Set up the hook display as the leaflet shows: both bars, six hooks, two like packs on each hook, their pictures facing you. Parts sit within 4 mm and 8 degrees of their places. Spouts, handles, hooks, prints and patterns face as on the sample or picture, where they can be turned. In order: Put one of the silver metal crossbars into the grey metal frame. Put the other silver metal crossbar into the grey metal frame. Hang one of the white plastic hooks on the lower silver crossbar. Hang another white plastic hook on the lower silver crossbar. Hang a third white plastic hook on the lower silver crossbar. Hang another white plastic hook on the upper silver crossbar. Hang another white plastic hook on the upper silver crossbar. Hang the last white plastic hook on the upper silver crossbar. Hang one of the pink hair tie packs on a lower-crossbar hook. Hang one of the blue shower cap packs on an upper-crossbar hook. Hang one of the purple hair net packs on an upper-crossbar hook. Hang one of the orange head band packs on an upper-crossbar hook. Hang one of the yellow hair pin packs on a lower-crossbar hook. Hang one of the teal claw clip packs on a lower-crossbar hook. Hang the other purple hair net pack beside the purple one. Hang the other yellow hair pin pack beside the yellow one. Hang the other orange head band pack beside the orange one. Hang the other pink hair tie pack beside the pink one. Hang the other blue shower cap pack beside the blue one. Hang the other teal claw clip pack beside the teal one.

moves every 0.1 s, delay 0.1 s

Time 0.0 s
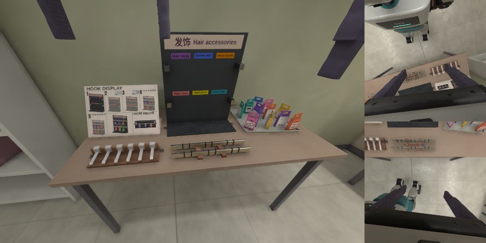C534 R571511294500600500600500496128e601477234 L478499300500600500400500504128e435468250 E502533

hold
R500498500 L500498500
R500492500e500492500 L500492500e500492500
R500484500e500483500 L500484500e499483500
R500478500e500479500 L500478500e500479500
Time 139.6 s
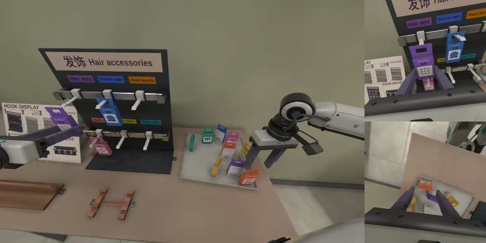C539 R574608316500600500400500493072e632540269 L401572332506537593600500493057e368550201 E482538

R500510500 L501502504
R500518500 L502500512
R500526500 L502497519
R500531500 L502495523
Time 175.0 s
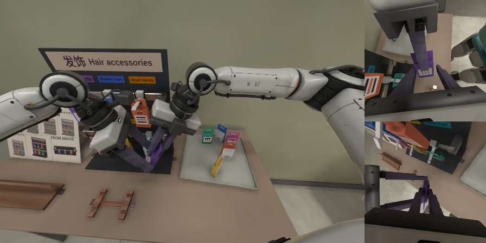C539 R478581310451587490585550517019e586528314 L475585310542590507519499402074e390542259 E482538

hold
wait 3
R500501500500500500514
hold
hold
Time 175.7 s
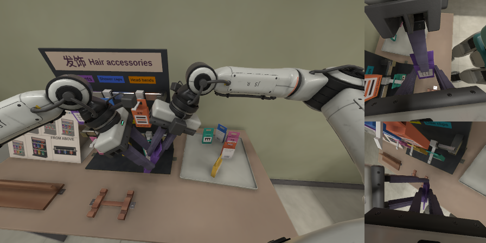C539 R478581310451587490585550517019e586528314 L476586310542591507519499402057e390543260 E482538

R501500500
hold
hold
R500499500
R503494501
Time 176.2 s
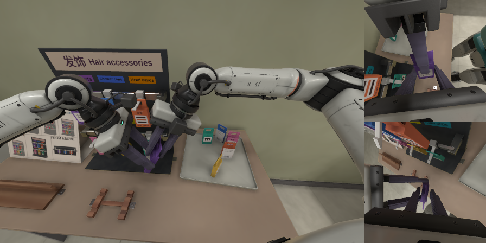C539 R478581310451587490585550517033e586528314 L476586310542591507519499402057e390543260 E482538

R508487502
R515475503
R522467504499501499500 L500500500500499500500
R529472507496504497500 L496499501500498499500
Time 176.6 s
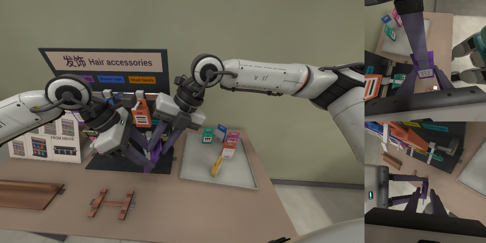C539 R482575311451587490585550517033e589527312 L476586310542590507519499402057e390543260 E482538

R536484510492507494500e519492489 L491498502501495498500
R544501514487512490500 L479496506501488496500
R551515515483516488500 L466492510502481495500
R552526515480518488500 L452489514503475493500
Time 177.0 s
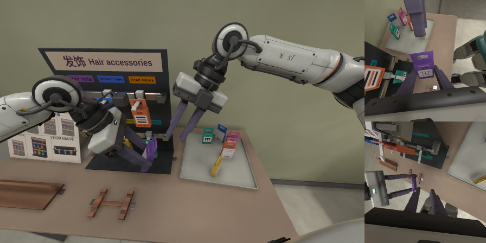C539 R498568316458589485590543501033e597524308 L471585312544589513529499404057e386543255 E482538

R551532515479518489500 L443487516505470491500
R547538514480517491500 L437486517507468491500
R543543513482515492500e512516493 L436486518507468492500
R541546512482514494500e509515494 L435485518508467494500e485495454
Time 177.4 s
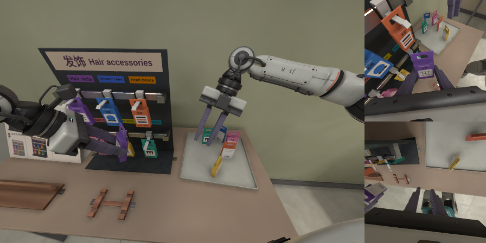C539 R520581322465588467591523465033e606532303 L446579318543581539567500426057e373544234 E482538

R538546512483514495500 L434486518509467495500e489494458
R532540510486512496500 L436486516510469496500
R524531508489509498500 L440487514509471497500
R515520505493505499500 L453489511507477499500
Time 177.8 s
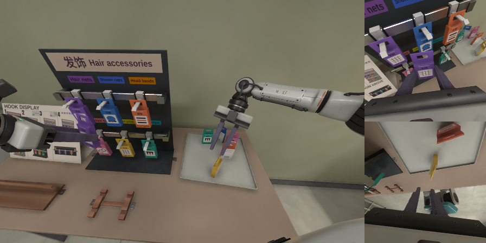C539 R537601327463580452582505443033e609539301 L417574326524571566594500467057e368544216 E482538

R507510503497503499500 L467492508505484500500
R502504501 L482496504503491500500
L493499501501496500500
hold
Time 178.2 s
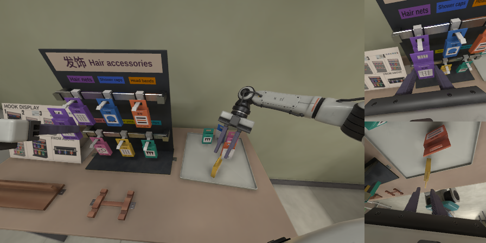C539 R541607329460576449579500438033e609542302 L402570330506565576600500492057e368543212 E482538

hold
hold
hold
R500504500 L501500504
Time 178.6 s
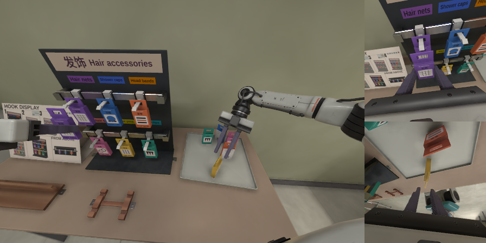C539 R541607329461577449579500439033e609542302 L401570330505565576600500494057e368543212 E482538

R500509500 L501500508
R500518501 L501499512
R501526501500499500500 L501497516
R501531500 L501496520
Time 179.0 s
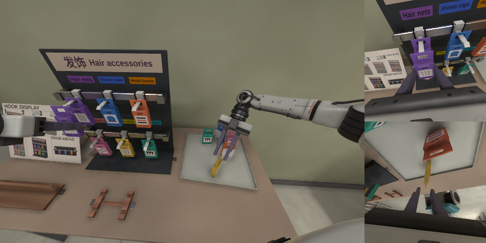C539 R541613329461576449579500439033e608543302 L402570334505565576600500493057e368544215 E482538

R500532500 L502495521501500500500
R500526500 L501498516
R500518500 L500501510
R500509500 L500503506
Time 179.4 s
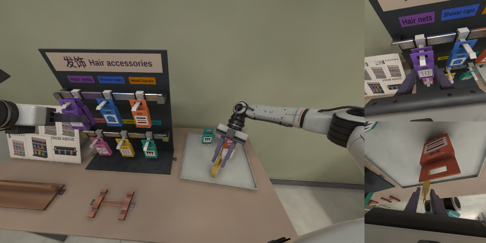C539 R541625329461576449579500439033e606548303 L402569342505564576600500493057e370544223 E482538

L500504504
R500501501
R500500500
hold
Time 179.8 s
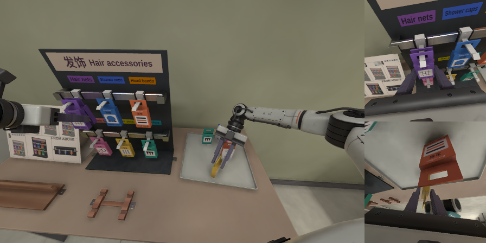C539 R541627329461577449579500439033e605549304 L402570343505564576600500493057e370545225 E482538

L500500500
hold
hold
L501501500
R500500500500500500481 L501501500500500500517
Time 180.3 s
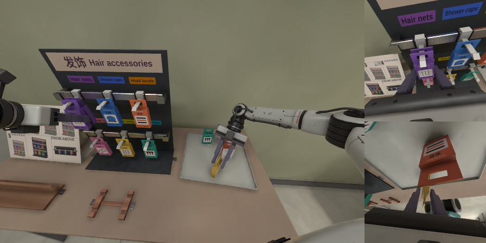C539 R541627329461577449579500439033e605549304 L402570343505564576600500493057e370545225 E482538

hold
hold
hold
hold
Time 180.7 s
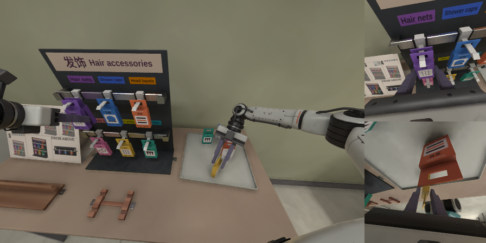C539 R541627329461577449579500439028e605549304 L403570343505564576600500493064e370545225 E482538

hold
R500499500 L500500499
R500494500 L500499496
R500486500 L499497490
R500473500 L499494480
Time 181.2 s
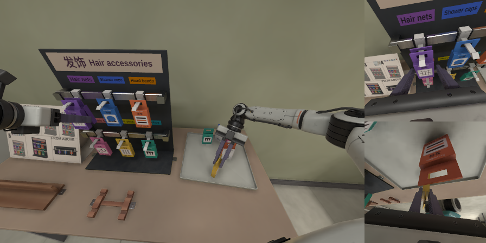C539 R541626329461577449579500439019e606549303 L403570342505564576600500493074e370545224 E482538

R500460500 L501492473499500500500
R500450500e506481497 L510494471497501500500e496492483
R498446499499500500500e505480497 L522497473494503500500e498491493
R490450497498505498500e503484497 L538502475490504501500
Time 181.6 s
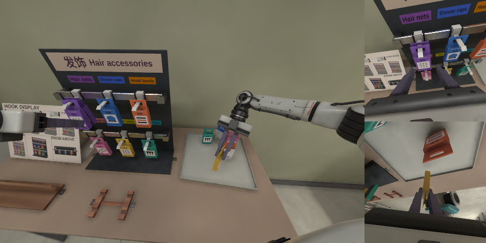C539 R541609329461577449579500439019e609542302 L404567332506565575600500493074e368543216 E482538

R479457494496511497500e501487499 L551506478488505502500
R465469490493519495500e501488498 L558508478486506502500
R452480487491527493500 L561508477485507502500
R443486484489532493500 L562508477485507502500
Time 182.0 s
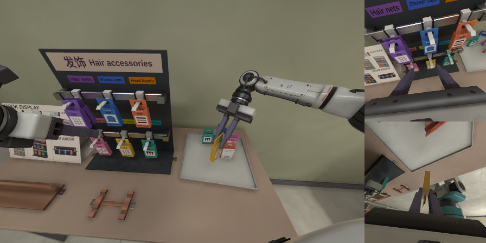C539 R532590326457576452568492427019e609536301 L425569321509577563599500486074e370539226 E482538

R438489483487535494500 L562508477485506503500
R437491483486536496500 L562508477485506503500
R437491483486536498500e492491505 L561507477485507503500e538483550
R439490484486534500500e490487506 L554506479487506503500
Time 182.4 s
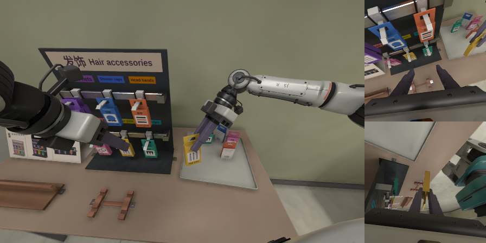C539 R506585319443574464522471407019e607533303 L453572311510590542597500476074e382534250 E482538

R444491486487532501500 L546505482490505503500
R455493489490526502500 L532504487492504502500
R468495492493518503500 L519502492495502500500
R482497496496510502500 L509501497
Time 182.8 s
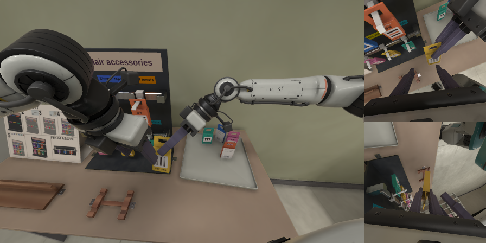C539 R482581312430569480479454414019e601527306 L473574303508596526595501468074e397528265 E482538

R493499499498504501500
L500500500500501500500
hold
L500500500500500500500
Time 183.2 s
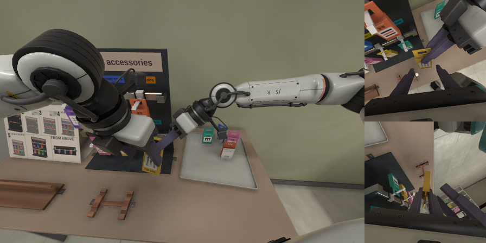C539 R477580311427566484472450418019e599525307 L475574302508597524595500468074e399528266 E482538

hold
hold
L500504501
L501509502
L501517504
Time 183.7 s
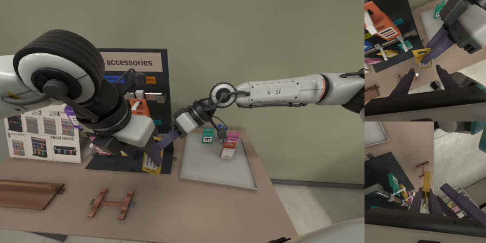C539 R477580311427566484472450418019e599525307 L475575302508597524595500468074e399528266 E482538

L502523506501500500500
L502526507
L502525507501500499500
L502519505
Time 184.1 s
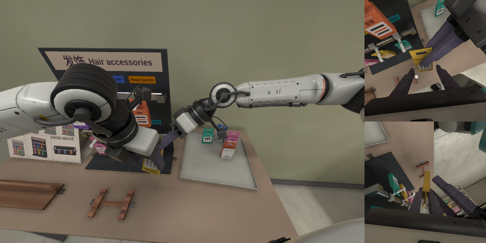C539 R477580311427566484472450418019e599525307 L476584304508596525595500468074e399533267 E482538

L501512503500500500479
hold
L500501500
hold
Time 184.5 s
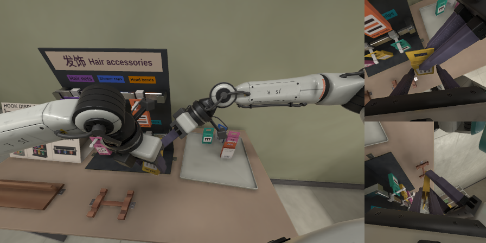C539 R477580311427566484472450418019e599525307 L476590306509596525595500468069e399537268 E482538

hold
hold
R500500500500500500514
hold
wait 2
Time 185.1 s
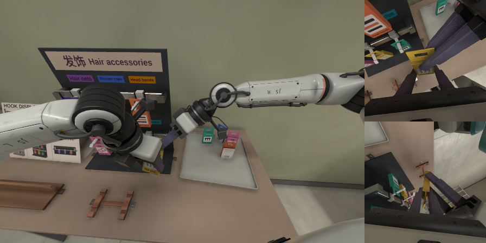C539 R477580311427567484472450418019e599525307 L476590306509596525595500468058e399537267 E482538

R500499501
R505495501
R511490502
R522481505
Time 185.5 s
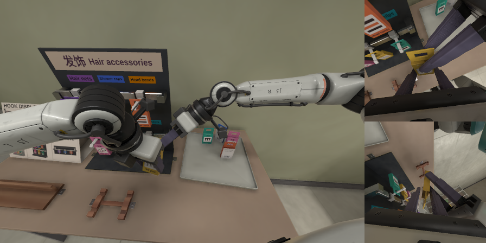C539 R478579312427567484472450418033e600525306 L476590306509596525595500468057e399537267 E482538

R532475508500500499500 L499500500
R539479511501498496500 L497502501501499500500
R543488516502496492500e516496486 L493506504502498499500
R548501522503494487500e509494491 L483514509505497498500
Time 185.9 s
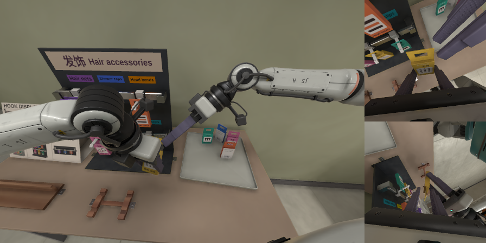C539 R491570315429568484472451417033e609525300 L476591306509596526595500468057e398537267 E482538

R553512526504492483500e502495497 L473522513507496498500
R556519529506490481500e499497500 L463529517510494498500
R558522531507490480500e496495502 L456534521512492497500
R557528530507490480500 L452536522513492497500
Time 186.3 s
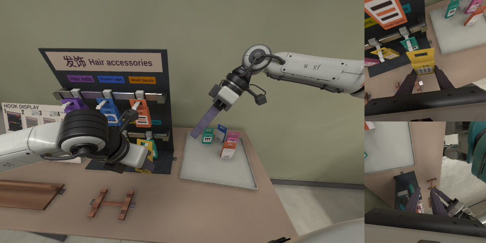C539 R514574326448583482472464411033e612524297 L464600312509593536597500475057e389544258 E482538

R554533529508491481500 L451536523513492498500
R551539528508492482500 L454535522513492498500
R550543528508492484500 L457532520512493499500
R548543527508492485500e500504501 L465526516510494500500
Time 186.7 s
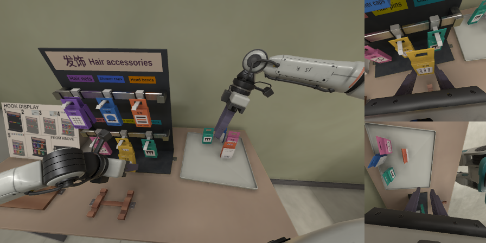C539 R538587339474596487477481405033e611525298 L443616322508583555599499487057e378555241 E482538

R545541525508492485500 L475518511507496500500
R536533522508494488500 L487509506504498500500
R527524516506496492500 L495504503
R516514509504497495500 L499501501500499500500
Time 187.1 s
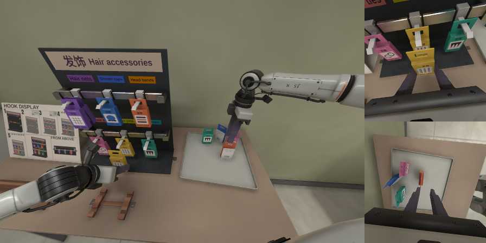C539 R557604349495600496486496401033e612527298 L432625327505577564600500493057e375559233 E482538

R507506504
R502502501501500499500
hold
hold
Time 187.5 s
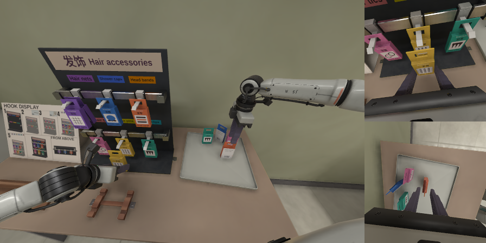C539 R562608352500600500488500401033e612528298 L431625327504577564600500494057e375560233 E482538

hold
R499504500 L500499503
R499509500 L500498507501500500500e501496505
R500518500 L500497512
R500526500 L500496517
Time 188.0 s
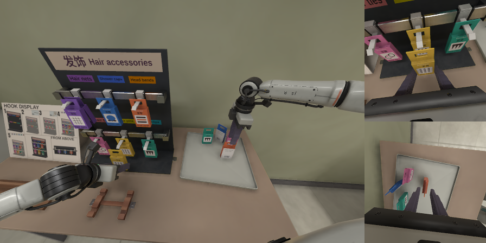C539 R561610352500600500488500401033e612529298 L432625329504576564600500493057e376559234 E482538

R500531500 L502495520
R500531500500499500500 L502495520
R499524500 L501498515
R499516500 L500501510
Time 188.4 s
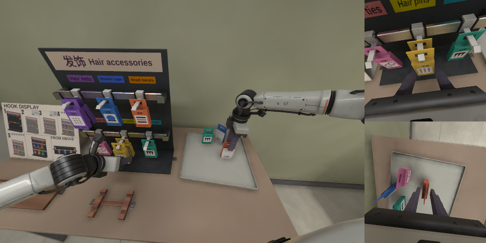C539 R561623352500600500489500401033e610533300 L432623337504576564600500494057e378559240 E482538

R500508500 L500503506
L501504503
L500503501
R500500500
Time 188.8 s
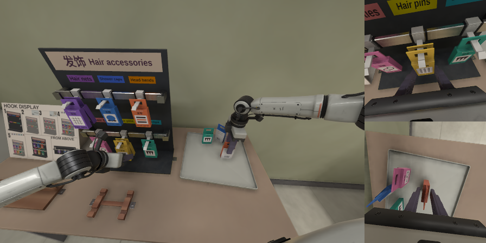C539 R561628352500600500489500401033e610535301 L432624340504576564600500493057e380559242 E482538

hold
hold
L500501501
R500500500500500500481 L500502501500500500517
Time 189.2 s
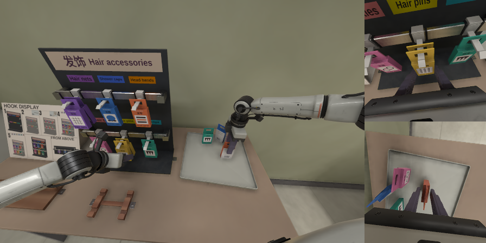C539 R561628352500600500489500401033e610535301 L432624340504576564600500494057e380559242 E482538

hold
hold
hold
hold
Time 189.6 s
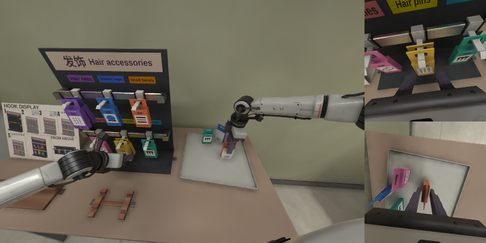C539 R561628352500600500489500401019e610535301 L432625340504576565600500494057e380560242 E482538

hold
R500499500 L500499499
R500494500 L500498496
R500485500 L499496490
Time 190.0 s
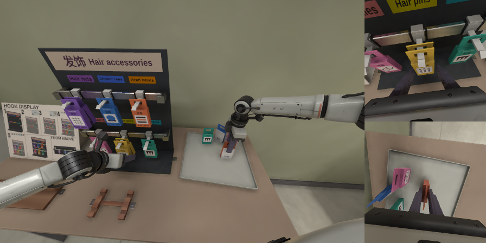C539 R561627352500600500489500401019e610535301 L432625340504576564600500493074e380560242 E482538

R500472500 L499492481
R500460500e504486495 L502488475500502500500
R500451499e504483494 L510483474501507500500
R498447498500499500500e502483495 L520478477502513500500
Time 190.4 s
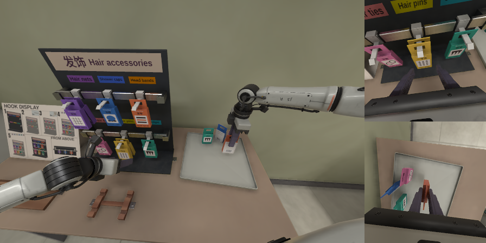C539 R561613352500600500489500401019e612531299 L433621331506576565600500491074e377558236 E482538

R494450493500494500500 L534471481502520500500
R487457487500488499500 L546466484503527499500
R478470477500479499500 L552462484503531498500e497479502
R469480468501471500500 L554460483503533497500e499475507
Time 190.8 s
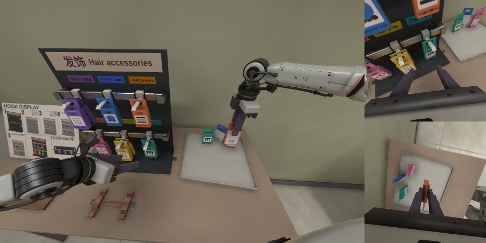C539 R557592348500600501503501400019e613525296 L449607322528573562591501458074e373552232 E482538

R464487462501466501500 L556460482503534497500
R461490459500463501500e493491504 L556460481503534497500
R460491460500462501500e488487507 L554459481502533496500
R460492463501462501500 L551461480502532496500
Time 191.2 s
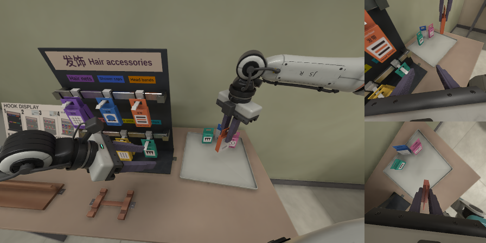C539 R541586331499600503554503416019e611521297 L474588314559569543558501419074e374543237 E482538

R460492469501462502500 L545467482501528496500
R460492474500462502500 L535474485500522496500
R460492478499462502500 L522483490501515497500
R461492481500463502500e472492514 L511491495501508499500
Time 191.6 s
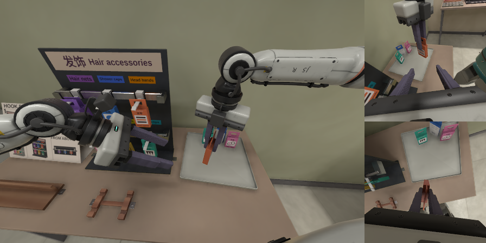C539 R523583317495600503592505460019e602516303 L491575307574565518524500403074e381541249 E482538

R464492483500465502500e473492512 L504497498
R468493484499469502500e474495511
R476495488499477502500e481498508 L500500500
R485497493500485502500e488499504
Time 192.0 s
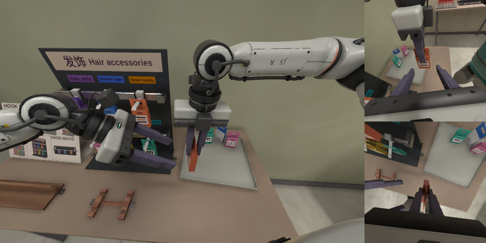C539 R508579310493600499599507510019e589513308 L493574306575565515519500402074e383541252 E482538

R493498496500493501500
hold
R500500501500500500500
hold
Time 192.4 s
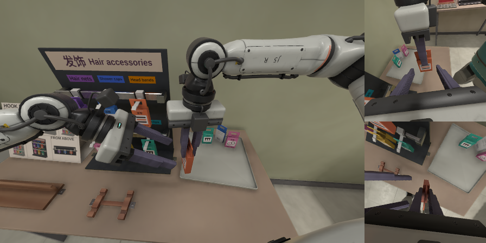C539 R505579308492600498598509519019e586513310 L493573306575565515520500402074e383541252 E482538

L500501501
L503503501
L507506501
L513511502
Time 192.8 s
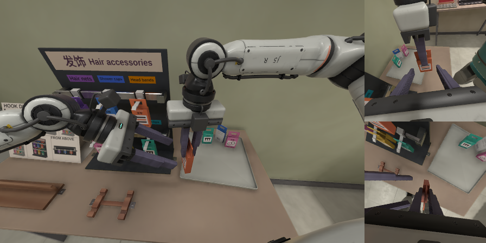C539 R505579309492600498598509519019e586513310 L494574306575565515520500402074e383541252 E482538

L518516503
L520518504
L519517504
L514512503
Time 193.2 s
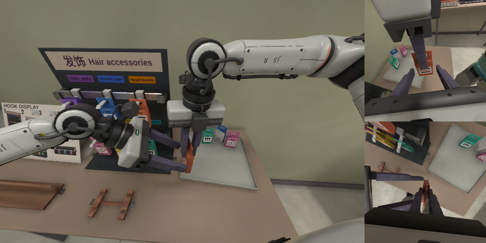C539 R505579309492600498598509519019e586513310 L502581308575565515519500402074e388543257 E482538

L508507501500500499479
L503504500
hold
hold
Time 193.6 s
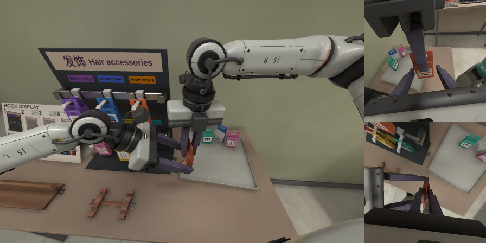C539 R505579309492600498598509519019e586513310 L505584308575564515519500402067e390545259 E482538

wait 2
R500500501500500500514
hold
L500499499500500500500
R500500500 L500499500
